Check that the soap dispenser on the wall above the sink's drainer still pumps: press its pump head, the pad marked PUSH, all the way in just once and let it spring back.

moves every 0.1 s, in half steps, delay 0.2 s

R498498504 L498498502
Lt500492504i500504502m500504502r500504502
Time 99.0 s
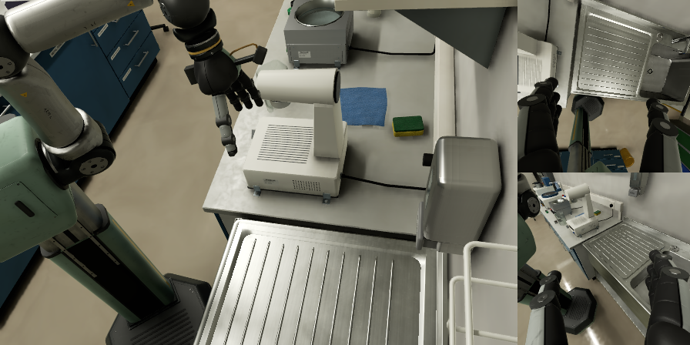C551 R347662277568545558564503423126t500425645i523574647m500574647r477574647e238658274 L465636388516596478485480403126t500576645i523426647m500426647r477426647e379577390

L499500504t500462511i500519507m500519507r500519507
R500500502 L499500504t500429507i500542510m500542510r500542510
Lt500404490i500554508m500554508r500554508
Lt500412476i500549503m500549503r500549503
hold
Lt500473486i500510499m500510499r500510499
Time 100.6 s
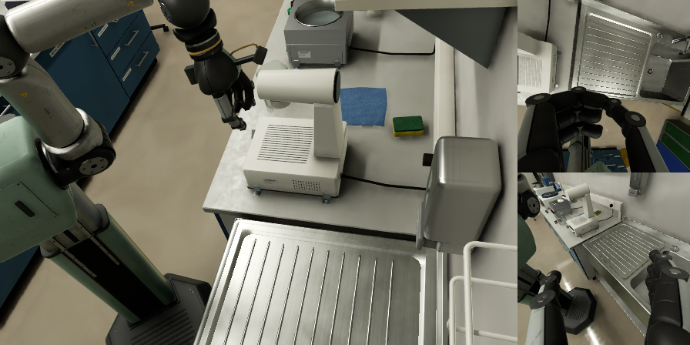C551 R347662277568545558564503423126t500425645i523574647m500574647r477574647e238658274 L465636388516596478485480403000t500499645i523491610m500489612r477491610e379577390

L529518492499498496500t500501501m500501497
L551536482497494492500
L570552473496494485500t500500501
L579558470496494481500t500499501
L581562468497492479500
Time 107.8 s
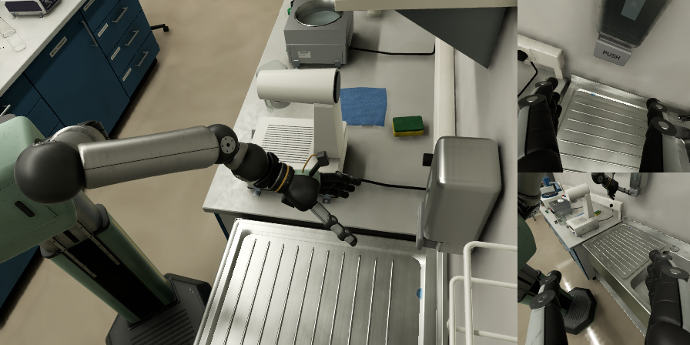C551 R347662277568545558564503423126t500425645i523574647m500574647r477574647e238658274 L512687367579557479489479403126t500576645i523426647m500426647r477426647e398609349

hold
hold
hold
hold
hold
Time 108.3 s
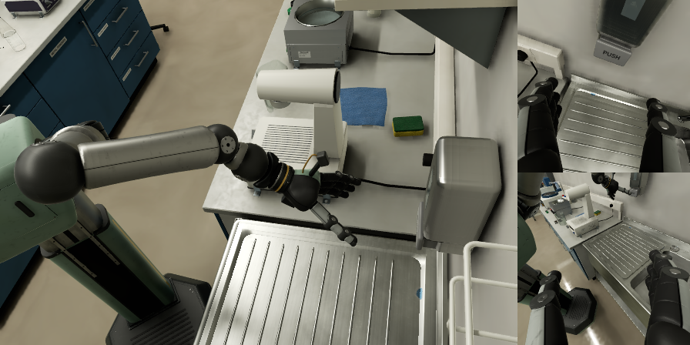C551 R347662277568545558564503423126t500425645i523574647m500574647r477574647e238658274 L512687367579557479489479403126t500576645i523426647m500426647r477426647e398609349

done
